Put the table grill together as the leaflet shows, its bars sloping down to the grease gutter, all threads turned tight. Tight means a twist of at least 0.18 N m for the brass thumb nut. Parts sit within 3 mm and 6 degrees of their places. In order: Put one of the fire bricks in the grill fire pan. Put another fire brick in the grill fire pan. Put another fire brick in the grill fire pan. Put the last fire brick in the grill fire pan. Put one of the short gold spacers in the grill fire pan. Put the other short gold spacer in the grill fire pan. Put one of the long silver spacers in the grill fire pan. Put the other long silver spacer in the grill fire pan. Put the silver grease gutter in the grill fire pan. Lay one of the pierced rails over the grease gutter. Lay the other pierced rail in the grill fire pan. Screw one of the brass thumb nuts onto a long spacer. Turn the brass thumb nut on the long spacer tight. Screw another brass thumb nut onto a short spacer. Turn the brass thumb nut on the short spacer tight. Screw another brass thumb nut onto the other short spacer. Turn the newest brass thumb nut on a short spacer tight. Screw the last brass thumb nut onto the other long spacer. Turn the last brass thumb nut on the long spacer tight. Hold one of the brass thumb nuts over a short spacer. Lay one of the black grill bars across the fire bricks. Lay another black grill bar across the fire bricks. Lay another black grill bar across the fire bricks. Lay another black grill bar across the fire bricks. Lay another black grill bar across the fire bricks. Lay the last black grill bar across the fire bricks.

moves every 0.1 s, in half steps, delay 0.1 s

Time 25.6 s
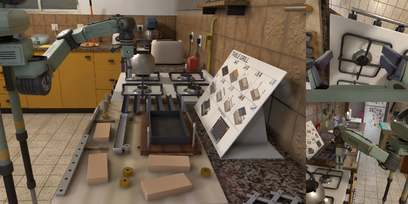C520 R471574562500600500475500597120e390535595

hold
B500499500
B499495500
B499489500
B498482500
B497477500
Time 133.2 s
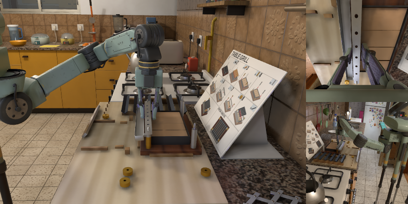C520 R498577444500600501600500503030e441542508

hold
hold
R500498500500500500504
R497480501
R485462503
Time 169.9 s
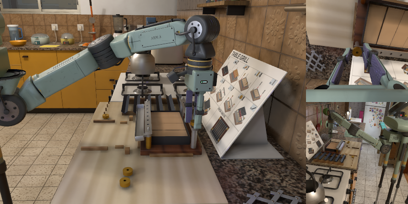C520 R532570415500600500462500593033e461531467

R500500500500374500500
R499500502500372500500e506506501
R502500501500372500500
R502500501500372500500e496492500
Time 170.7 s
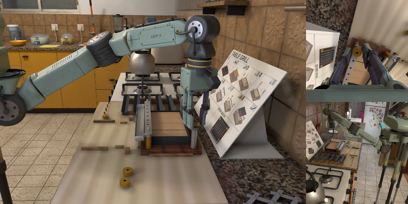C520 R532570415500600500408500461027e461529467

R502500501500500500500
hold
R500498500500508500492
R500500500500550500500e502504501
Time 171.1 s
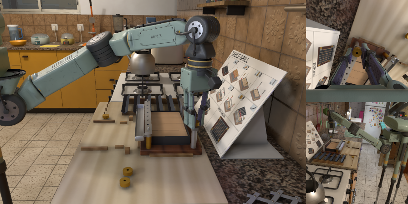C520 R532570415500600500408500461023e461529467

R500500500500596500500
R500500500500622500504e508514502
R502500501500626500500
R502500501498628499500e508514502
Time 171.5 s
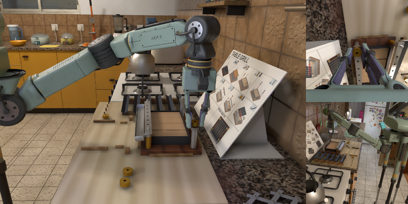C520 R532570415500600500403500526023e462532467

R502500501498628499500
R502500501498626499500e505512503
R501500498498628499500
R501500498498626499500
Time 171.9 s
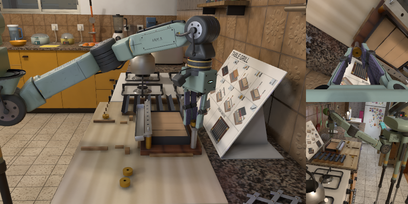C520 R532570415500600500461500592023e463535468

R501500498498626499500e506514501
R501500498498626499500
R501500498497628501500e504510500
R501500498497628501500
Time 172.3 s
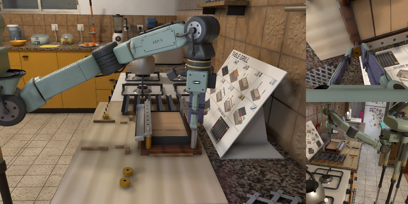C520 R532570415500600501547499588023e464538468

R501500498497628501500e504510500
R501500498498626499500
R501500498498628499500
R499500497499628502500e504512497
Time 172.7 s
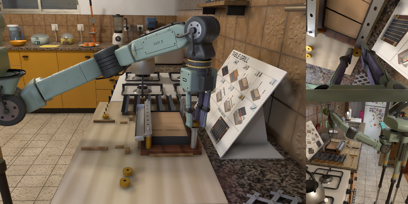C520 R532570415500600500598500519023e466541468

R499500497499630502500
R498500499497628501500e502504501
R498500499497628501500
R498500499500628500500
